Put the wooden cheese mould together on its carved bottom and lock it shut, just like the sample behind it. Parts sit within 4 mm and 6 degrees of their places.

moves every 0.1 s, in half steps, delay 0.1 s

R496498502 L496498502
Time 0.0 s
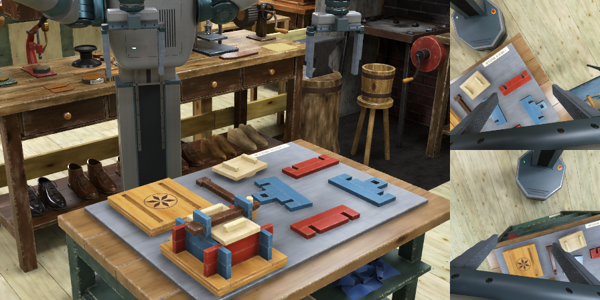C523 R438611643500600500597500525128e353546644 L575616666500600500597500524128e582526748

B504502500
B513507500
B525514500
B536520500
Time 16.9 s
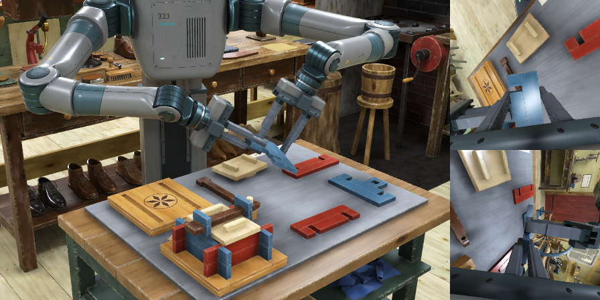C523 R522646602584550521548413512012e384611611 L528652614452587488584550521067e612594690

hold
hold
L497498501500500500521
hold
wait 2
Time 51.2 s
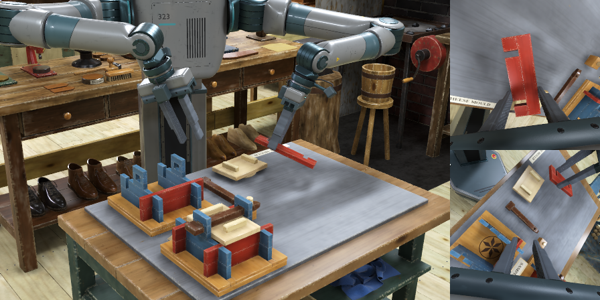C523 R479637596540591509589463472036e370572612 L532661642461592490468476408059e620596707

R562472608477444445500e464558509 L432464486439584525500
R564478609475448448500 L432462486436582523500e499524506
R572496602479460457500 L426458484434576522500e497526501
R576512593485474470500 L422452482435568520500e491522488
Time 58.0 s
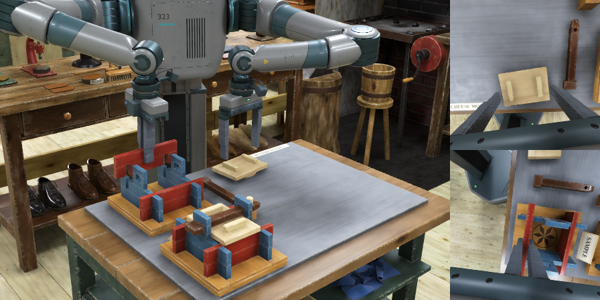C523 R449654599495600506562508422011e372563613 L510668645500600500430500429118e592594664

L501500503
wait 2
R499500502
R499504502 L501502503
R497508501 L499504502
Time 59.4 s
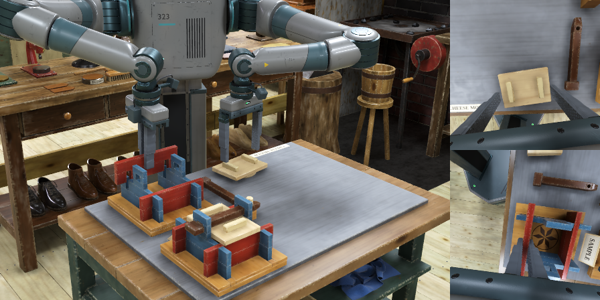C523 R449659599495600506562508422011e372566612 L510670646500600500430500429118e592595665

R499514502 L499506502
R499514502 L499506502
R499514502 L499506502
R501514503 L499506502
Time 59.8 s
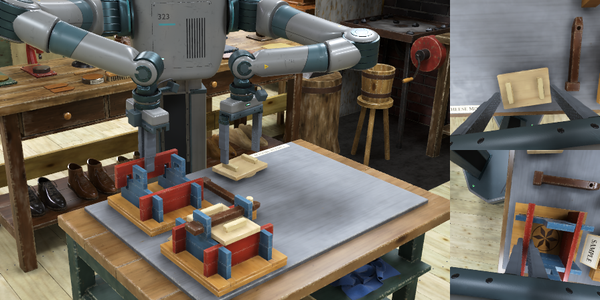C523 R449661599495600506562508422011e373568612 L510671645500600500430500429118e592596665

R502512501 L499506502
R503508499 L501506503
R504506498 L501506503
R504504498498500499500 L501506503
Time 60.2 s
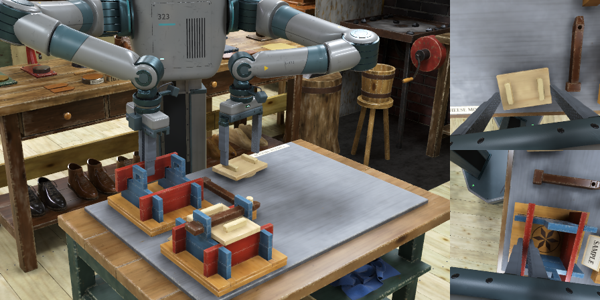C523 R449663599495600506562508422011e373569612 L510673645500600500430500429118e592597665

R503506499497500498500 L499506502
R500508500495500497500 L499506502
R499512502493500496500 L499506502
R499516502493500496500 L500506500
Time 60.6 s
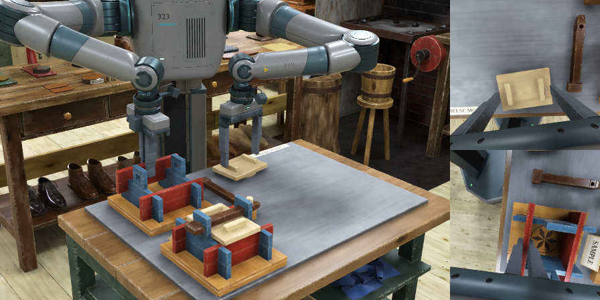C523 R449664598496600505562506422011e373569611 L510674646500600500430500429118e592598665

R499516502493500496500 L500506500
R499514502496500495500 L501506503
R499514502 L501506503
R501514503498500496500 L501506503
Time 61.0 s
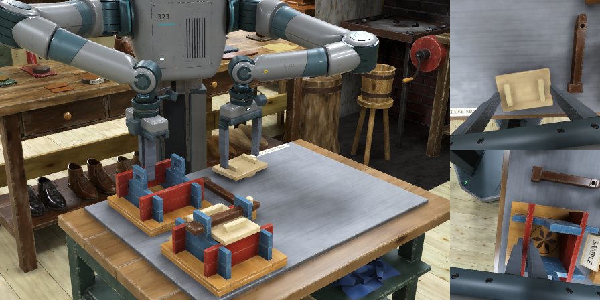C523 R449667598498600501562502422011e371571612 L510675645500600500430500429118e592598665

R501514503 L499506502
R501514503 L499506502
R498514503 L499506502
R499512502 L501506503
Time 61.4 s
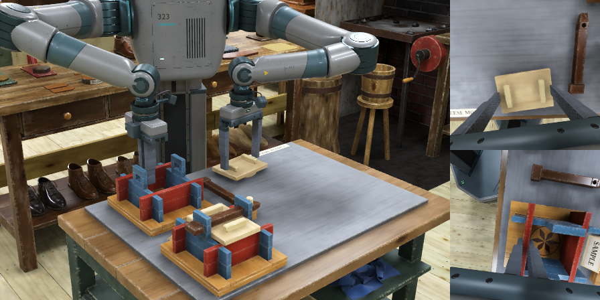C523 R449670598500600500562500422011e371573612 L510676645500600500430500429118e592599665

hold
L501502503
R501500503 L499500502
hold
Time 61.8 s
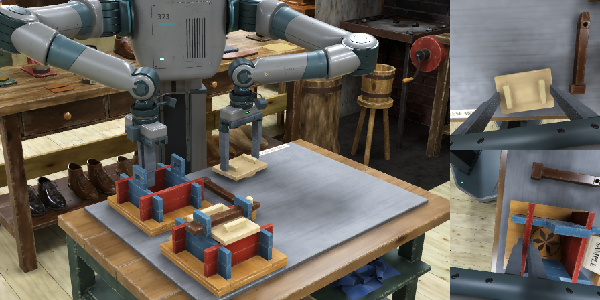C523 R449671598500600500562500422011e371574612 L510677645500600500430500429118e592600665

hold
hold
R501498503500500500525 L499498502500500500460
L501498503500500500460
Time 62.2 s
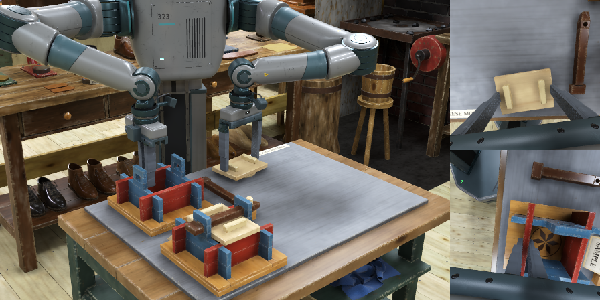C523 R449671598500600500562500422011e371574612 L510677645500600500430500429118e592600665

L501498503500500500460
L501498503500500500490
L499498502500500500490
L499498502500500500490
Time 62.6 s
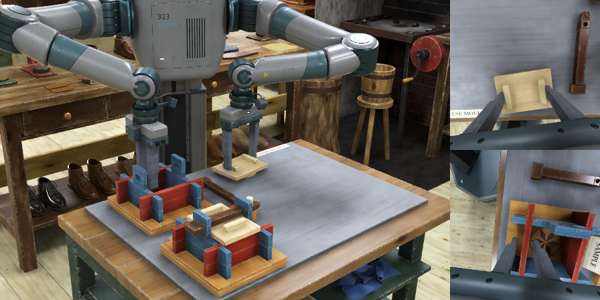C523 R449671598499600500562500422036e371574612 L510677645500600500430500429093e592600665

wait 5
R499480502e502486501 L499478502
R498456503e495474504 L495454497500498500500
R495418504e489452510 L476420477498488499500
R489386507e478438517 L457394454498474499500
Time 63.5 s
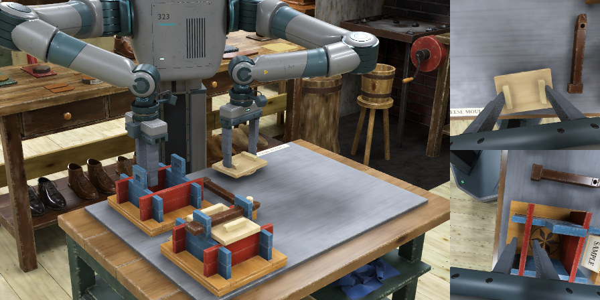C523 R449669598500600500562500422036e371572612 L510675645500600500430500429093e592599665

R467372518e455428529 L436380430500450500500
R439372529 L421378417500428500500
R410386543 L413386407500412500500
R392400550 L405394401500404500500e399434434
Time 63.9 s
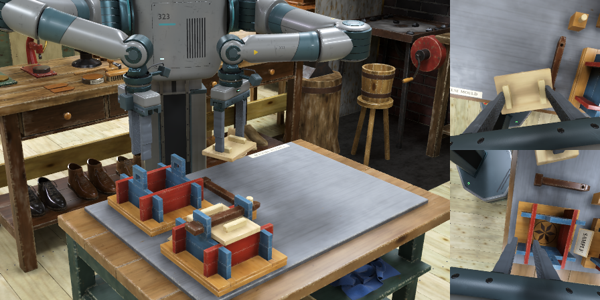C523 R444650601500600500562500422036e365562616 L500657635500600500451500413093e584589657

R379412557 L400410393500402500500e385438435
R373420558 L394424387498402499500
R372426560 L392442384498402499500
R379430557 L389456380497402501500
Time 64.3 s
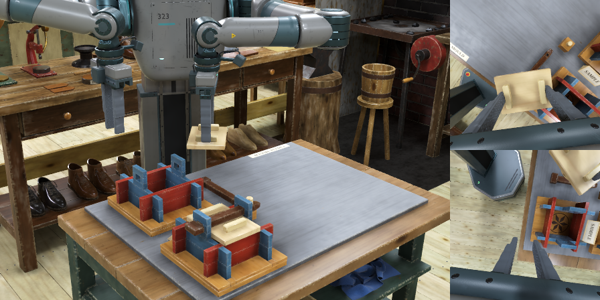C523 R426636608500600499562499422036e346556627 L485643618500600501501501400093e567579647

R399442550 L389468377497404501500
R425456537502500501500e432504560 L390476378497410501500
R455474525 L401488389497430501500
L417498405496452500500
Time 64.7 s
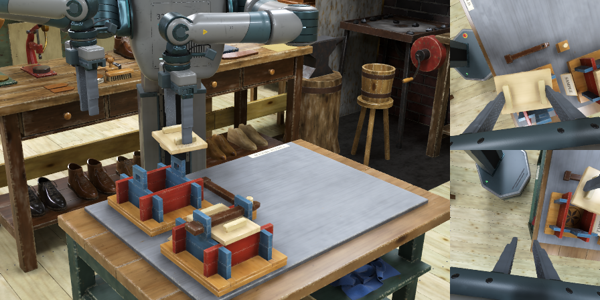C523 R410627615501600500562499422036e330557640 L468638599500600502549501413093e545575639

L442514433496474500500
R500496504 L468526460
L488524481497496501500
hold
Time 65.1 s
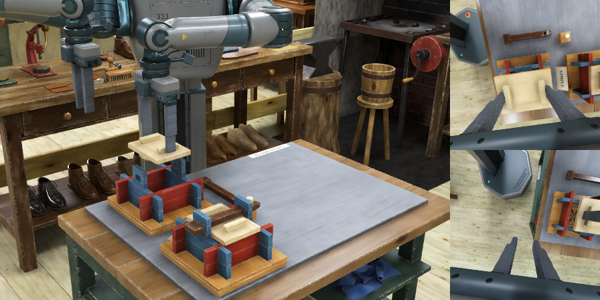C523 R408627616500600500562500422036e328557642 L458640588500600500562500422093e529576636

hold
hold
hold
hold
hold
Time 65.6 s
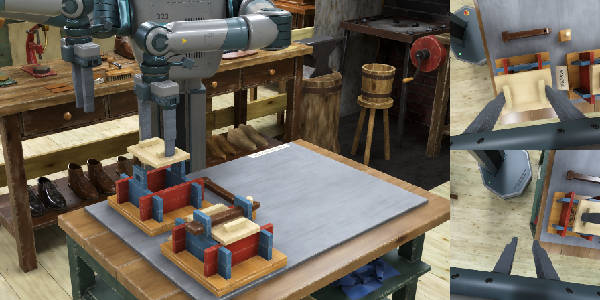C523 R408627616500600500562500422036e328557642 L458642587500600500563500422093e528577636

hold
L504496505
R502498504
hold
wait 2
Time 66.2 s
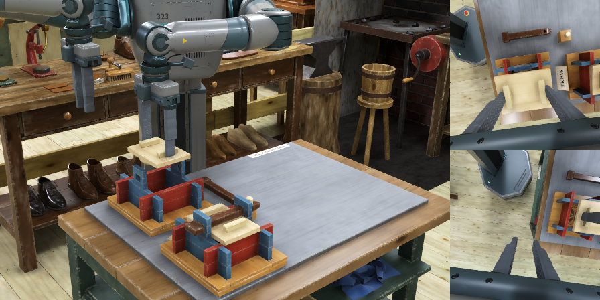C523 R408627616500600500562500422036e328557642 L458642588500600500563500422093e529577636

L501504503
L503514502
L503526502e500516500
L503536502e500522500
L503548502e500528500
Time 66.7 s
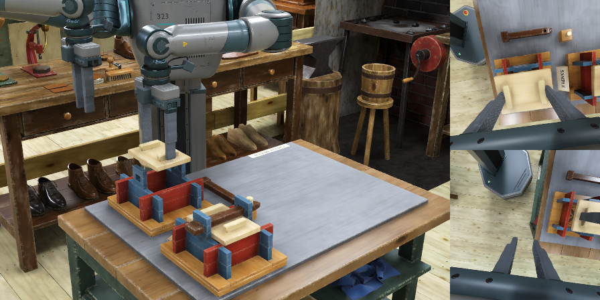C523 R408627616500600500562500422036e328557642 L458645588500600500562500422093e529578636

L501556503e494534499
L501556503e497536498
L501550503e496532500
L501538503e497522501
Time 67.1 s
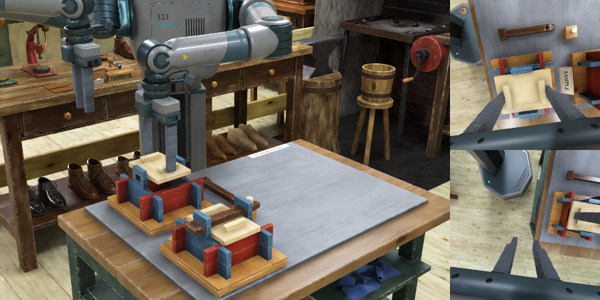C523 R408627616500600500562500422036e328557642 L458653588500600500563500422093e529582636

R502498504 L502528504e497518501
L502518504
L501510503
L501506503
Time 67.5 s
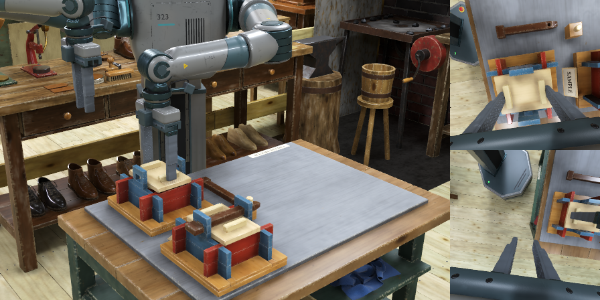C523 R409627616500600500562500422036e328557642 L458658588500600500562500422093e529585636

hold
hold
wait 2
L503498502500500500521
hold
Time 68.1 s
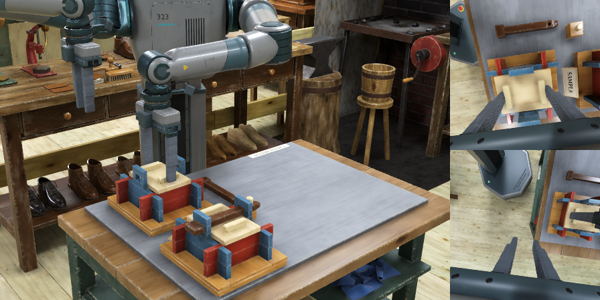C523 R409627616500600500562500422036e328557642 L458659588500600500563500422093e529586636

hold
L501498503
L501496503
L501480503
R503498502500502500504 L505458503
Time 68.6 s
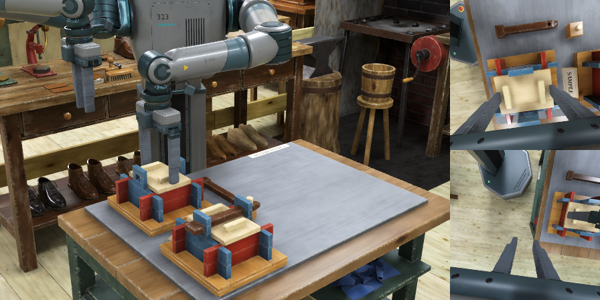C523 R409627616500600500562500422036e328557642 L458659587500600500562500422114e529586636

R520504505500510500500 L527428502
R544512507500524500507 L556404500
R585526513500548500500e571476442 L594404497
R624538517500570500504e606466421 L623414495
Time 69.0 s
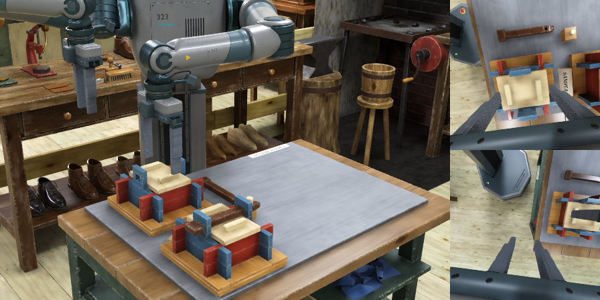C523 R410627617500600500559500419045e330556641 L461651587500600500563500422114e532582636

R653548520500588500500e641464406 L647442493
R665554522500596500504e663472403 L659464493
R670556523498600499500e678478409 L664482494
R670558525498602499504e685488418 L664492494
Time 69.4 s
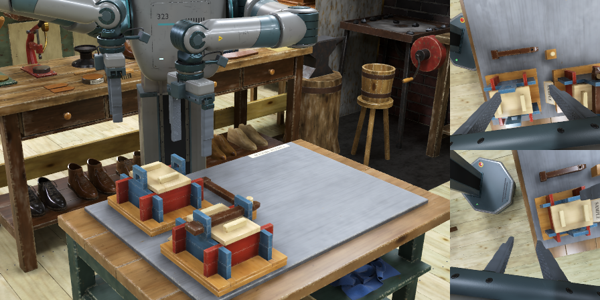C523 R428633618500600500529500404053e349550628 L478640586500600499563500422114e548576640

R670562525498602499500e690498428 L664500494
R669568524499602497503e690510440 L665504494
R663584523499602497500 L664510493
R650600520499600497500 L659512493e583510544
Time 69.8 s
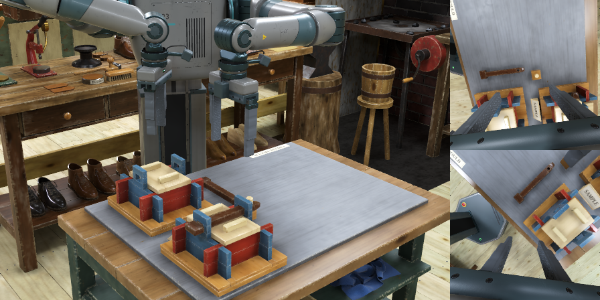C523 R456643622499600500470500405060e377549616 L506639584500600500562500422114e565576646

R631620518499590497500 L633510494e566506538
R611630516499574497500 L601508497
R576620512498548499500 L561502499
R546598508498526499500 L530500501
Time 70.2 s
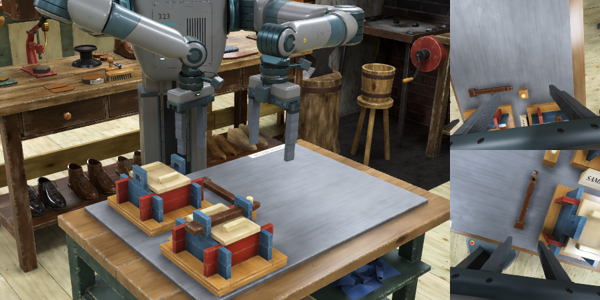C523 R478660624499600501428500430060e403556610 L528641583499600500562500422114e577577653

R520562505
R506534501499504497500 L501498503
hold
hold
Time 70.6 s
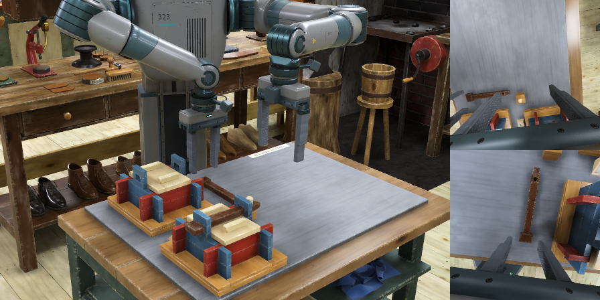C523 R484673625499600500421499439060e412565608 L532642583500600500562500422114e579577654

R499500502
R499498502
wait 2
L496498502
R496498500 L495498501
hold
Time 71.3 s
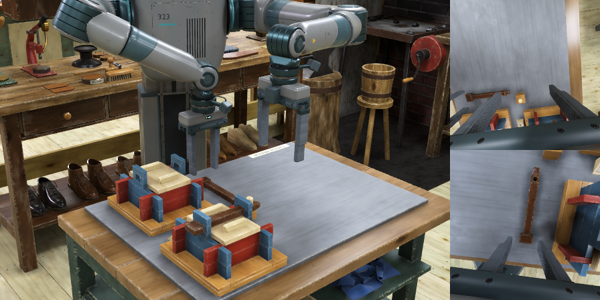C523 R484673625500600500421500439060e411566608 L532642583500600500563500422114e579577654

hold
hold
hold
R498508503
R498520503
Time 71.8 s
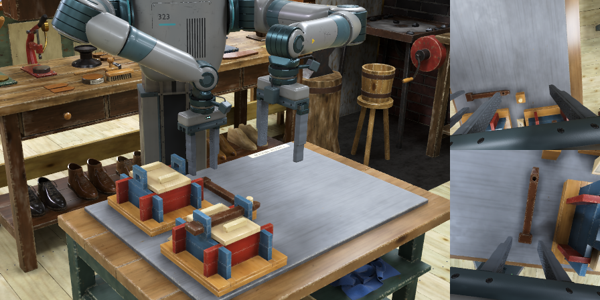C523 R484673625500600500421500439060e411566608 L532642583500600500563500422114e579577654

R496536502e511522497
R497542501e515528497
R497540501
R499534502
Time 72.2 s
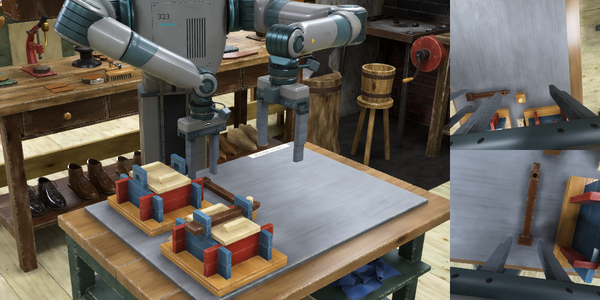C523 R483679625500600500421500439060e412568608 L532642583500600500562500422114e579577654

R499522502
hold
hold
R499500502500500500460
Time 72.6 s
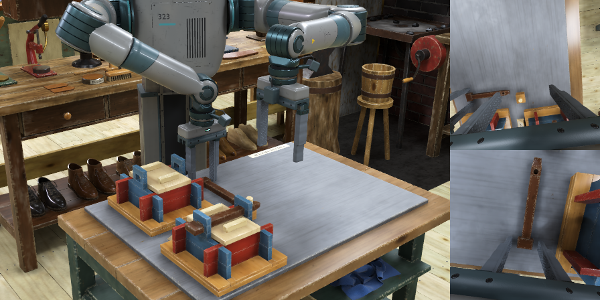C523 R483682625500600500421500439060e413571607 L532642583500600500562500422114e579577654

R499498502500500500460
R499498502500500500460
R499498502500500500490
R499498502500500500490
R499498502500500500490
hold
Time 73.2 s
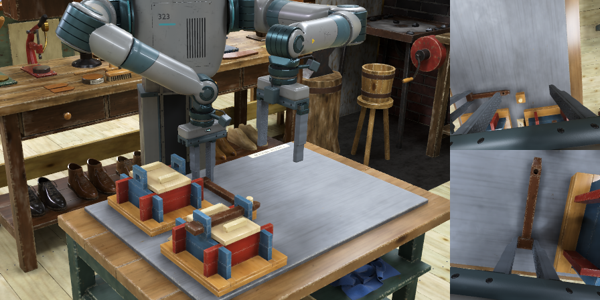C523 R483682625500600500421500439035e413571607 L532642583500600500562500422114e579577654

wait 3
R497478501
R494452499500498500500
R485412486498496499500
R471380474498490499500
R459358460500478500500
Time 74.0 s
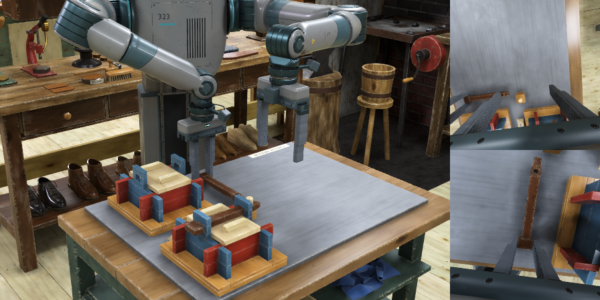C523 R483677624500600500421500439035e411568608 L532642583500600500562500422114e579577654

R448348451500466500500e413414521
R440348444500454500500e406418526
R433352436500446500500e402430529
R422368424500442500500e399456527
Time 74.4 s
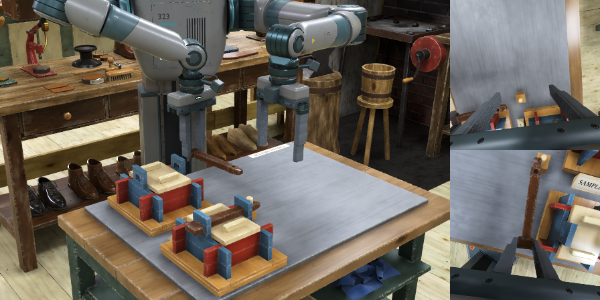C523 R476655617500600500431500428035e398554611 L532642583500600500562500422114e579577654

R410388413499440502500e395476525 L497500501500500500473
R396420400499438502500e395498522 L485510498
R386446390499438502500 L469526494500500500460
R378472383499438502500 L444552486500500500474
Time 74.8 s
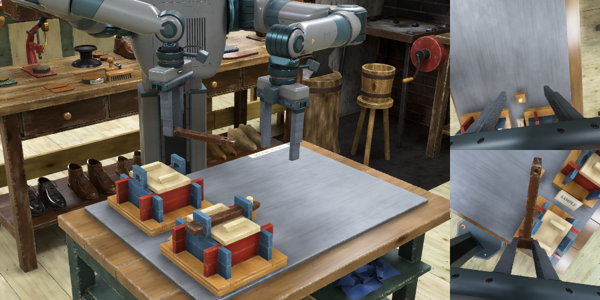C523 R463637604500600500457500410035e381548615 L531642583500600500563500422087e579577654

R377488377500438500500 L424576479500500500477
R375496376500438500500 L413596475
R375498376499438502500e440538511 L414604477
R376498379497438501500e453532510 L436592483
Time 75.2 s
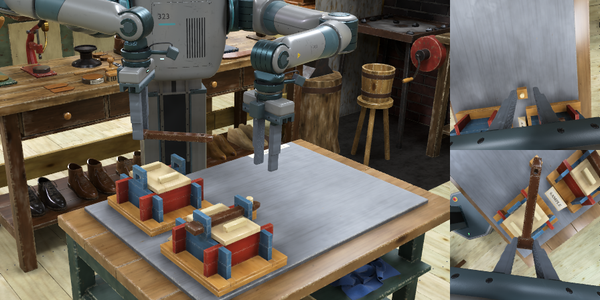C523 R445633586501600501488501401035e367554617 L522652580500600500563500422040e572583649

R376498379497438501500e464530507 L460574493
R378498380497438501500e476530502 L485546498
R378500380497438501500
R380514381497438501500
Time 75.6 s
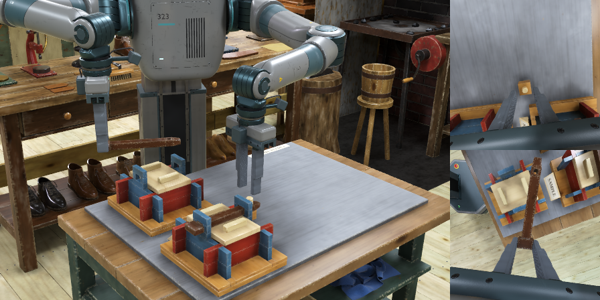C523 R426634567501600501520501402035e359558619 L513665577500600500563500422040e564590646

R385532387497440501500
R409572410497446501500
R439606439496454502500
R475622471496466502500
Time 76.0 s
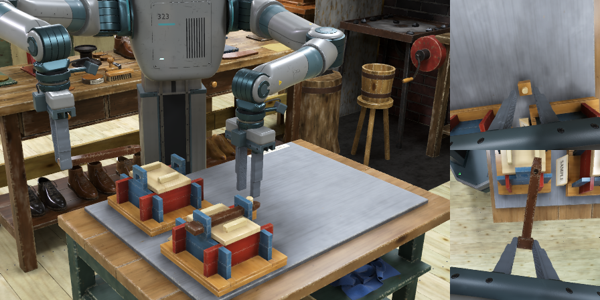C523 R408638549501600501550500413035e358565618 L513666577500600500563500422040e564591646

R504614498
R523580516
R532546525500496500500e510520494
R526518522e512502495
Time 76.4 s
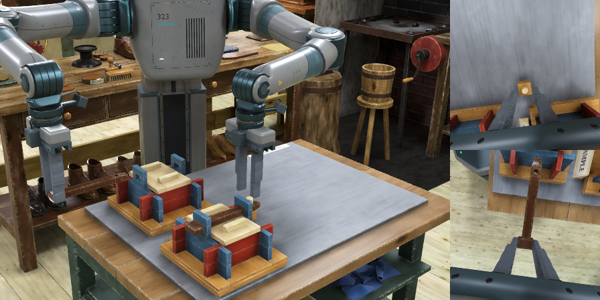C523 R406655546500600500562500421035e359574616 L513666577500600500563500422040e565591646

Re512500495
hold
hold
hold
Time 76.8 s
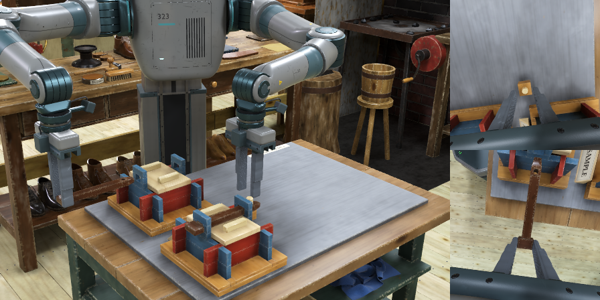C523 R409658548500600500562500422035e359574616 L513666577500600500563500422040e564591646

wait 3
R502498504 L502498504
R504496505 L504498505
hold
R504496505
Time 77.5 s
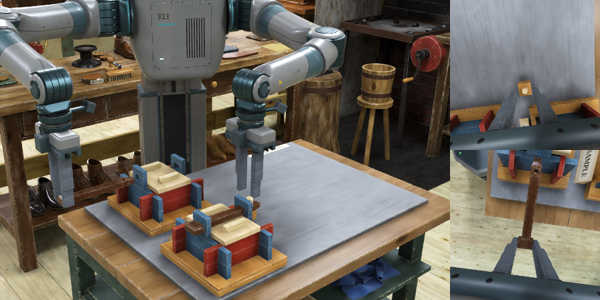C523 R409658548500600500562500422035e359574616 L513666577500600500563500422040e565591646

hold
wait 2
R508496507
R514496513
R519494516
